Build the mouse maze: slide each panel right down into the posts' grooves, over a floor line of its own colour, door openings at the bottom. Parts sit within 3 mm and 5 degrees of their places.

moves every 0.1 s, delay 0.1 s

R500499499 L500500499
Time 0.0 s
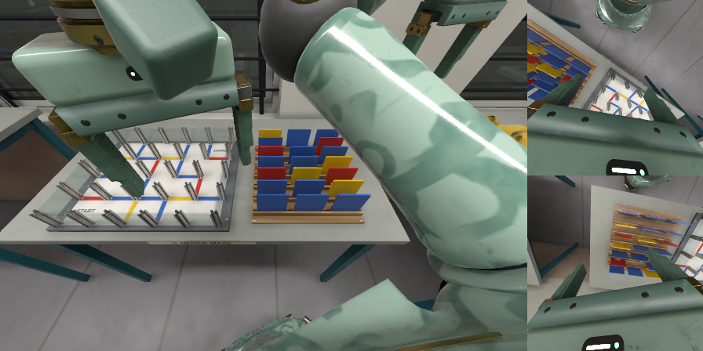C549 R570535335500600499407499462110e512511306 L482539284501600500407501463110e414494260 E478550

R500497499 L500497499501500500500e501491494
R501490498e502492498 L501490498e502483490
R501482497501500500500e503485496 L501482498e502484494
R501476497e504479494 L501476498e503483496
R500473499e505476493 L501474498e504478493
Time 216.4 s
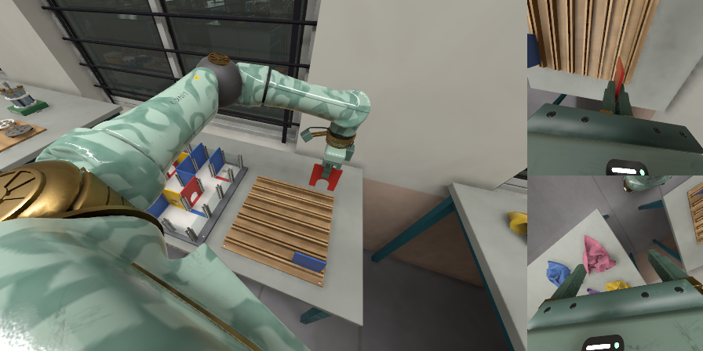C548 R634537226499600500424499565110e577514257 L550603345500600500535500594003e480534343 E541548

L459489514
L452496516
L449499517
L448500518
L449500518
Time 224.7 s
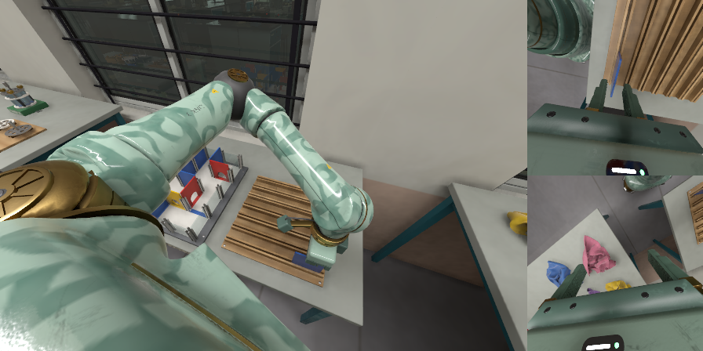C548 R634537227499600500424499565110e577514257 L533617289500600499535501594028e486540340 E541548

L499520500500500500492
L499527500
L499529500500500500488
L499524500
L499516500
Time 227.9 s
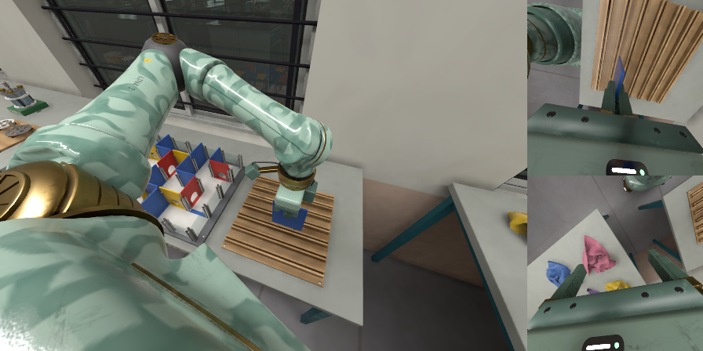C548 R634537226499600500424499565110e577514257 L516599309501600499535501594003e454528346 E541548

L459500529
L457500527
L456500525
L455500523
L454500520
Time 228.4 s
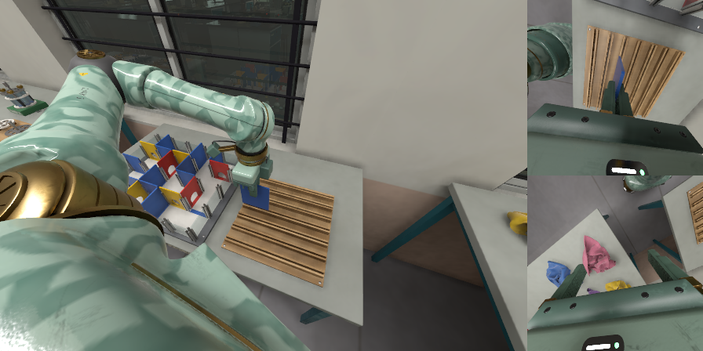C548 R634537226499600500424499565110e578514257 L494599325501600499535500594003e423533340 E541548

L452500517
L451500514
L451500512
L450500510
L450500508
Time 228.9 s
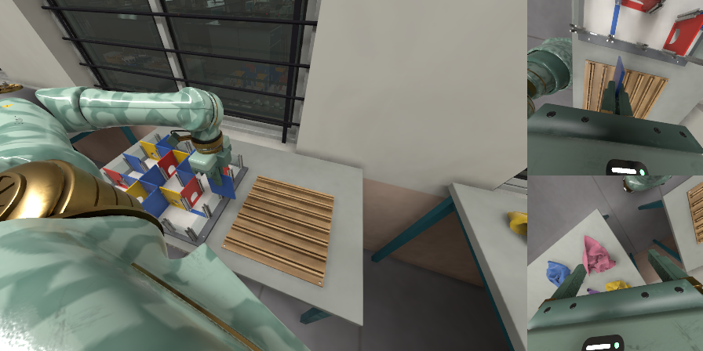C548 R634537226499600500424499565110e578514257 L468599334501600499535500594003e396541320 E541548

L453501505e473515455
L459500503
L469500501
L479501500
L488500500
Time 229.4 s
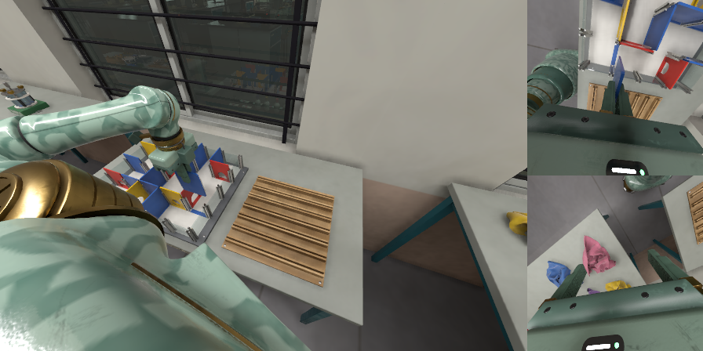C548 R634537227499600500424499565110e578514257 L446599337501600500535500594003e383548299 E541548

hold
hold
hold
L498504500
L496509500
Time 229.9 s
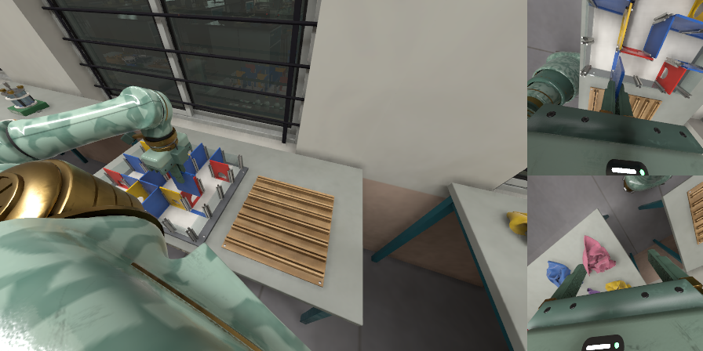C548 R634537227499600500424499565110e578514257 L443599337501600500535500594003e382549296 E541548

L497516500501500499500
L499521500e500510495
L500522500e501509498
L500521500e502507500
L500521499e501504500
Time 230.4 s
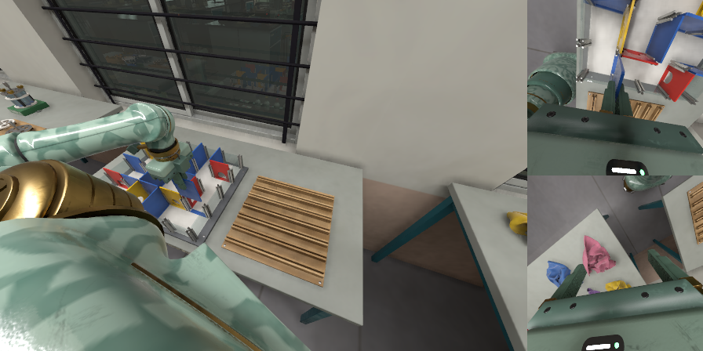C548 R634537227499600500424499565110e578514257 L442608337501600500535499594003e382552294 E541548

L500522499e502505501
L500525500e502503503
L499529500e502496507
L499529499e502492509
L499526499e504492512
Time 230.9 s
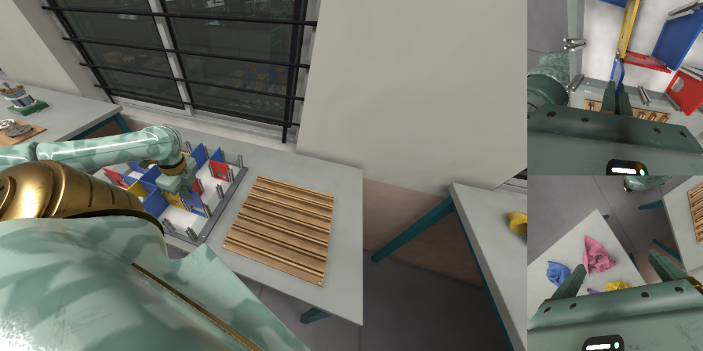C548 R634537227499600500424499565110e578514257 L442622337501600500535499594003e383552296 E541548

L499520499500501501500e504491513
L498514499e503492510
L498507499
hold
hold
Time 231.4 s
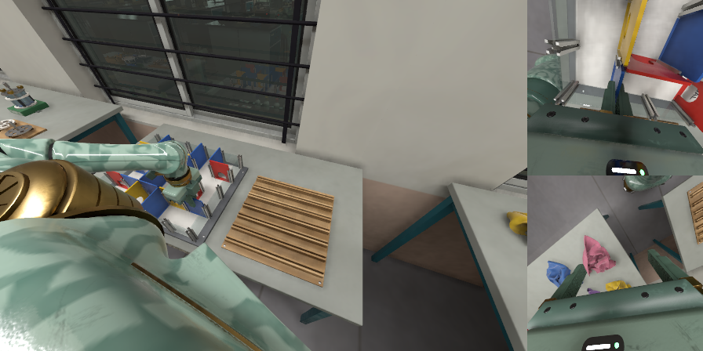C548 R634537227499600500424499565110e577514257 L442632337501600501535499594003e384549301 E541548

hold
L498501499500500500525
hold
hold
hold
L501494499
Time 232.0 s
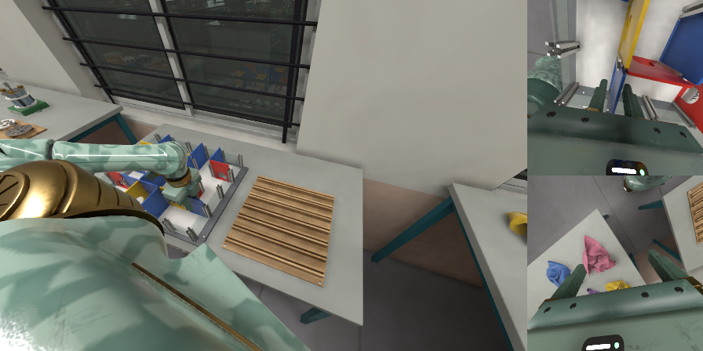C548 R634537227499600500424499565110e578514257 L441632337501600501535499594028e384549301 E541548

L501486500e498493499
L500476500
L500467500
L500461500
L500458500e497495491
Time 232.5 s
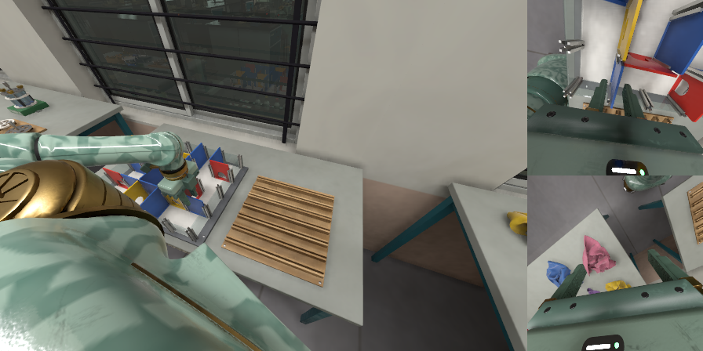C548 R634537227499600500424499565110e578514257 L441622337501600501535499594028e383546298 E541548

L500458500e497495493
Re500501500 L500461500e499495497
L500470500e501496500
L500481500
L500487500
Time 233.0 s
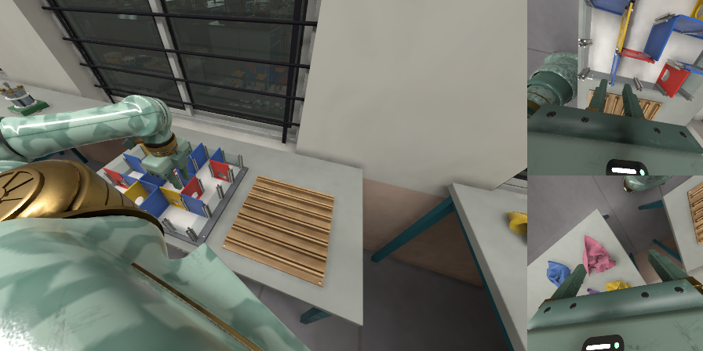C548 R634537226499600500424499565110e578514257 L441602337501600501535499594028e381543295 E541548

L499489500
L499492500
L500495500
L500497500
hold
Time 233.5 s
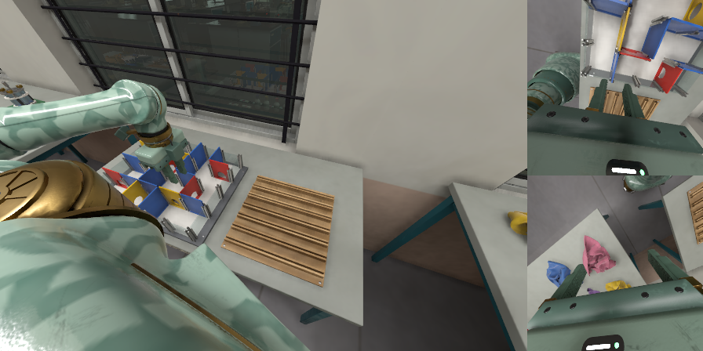C548 R633536226499600500424499565110e578513257 L441596337501600501535499594028e381542295 E541548

L500499499
hold
hold
hold
hold
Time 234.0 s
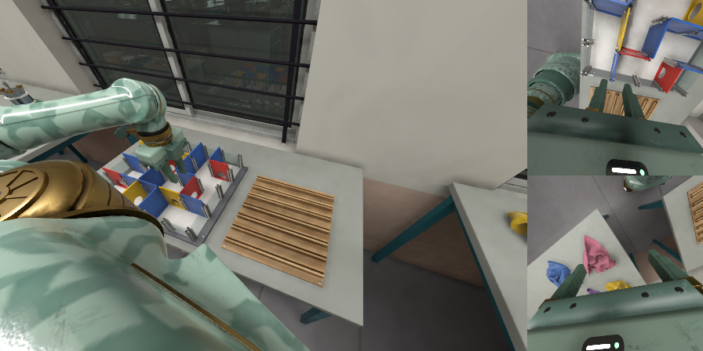C548 R633536226499600500424499565110e577513257 L441596337501600501535499594028e381541295 E541548

hold
hold
hold
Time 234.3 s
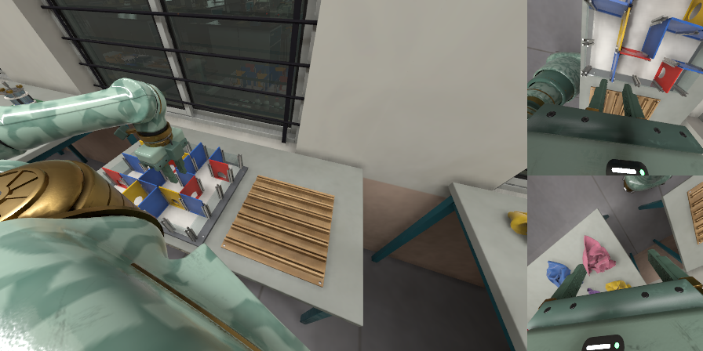C548 R633536226499600500424499565110e578513257 L441596337501600501535499594028e381541295 E541548

hold
hold
hold
hold
hold
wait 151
done
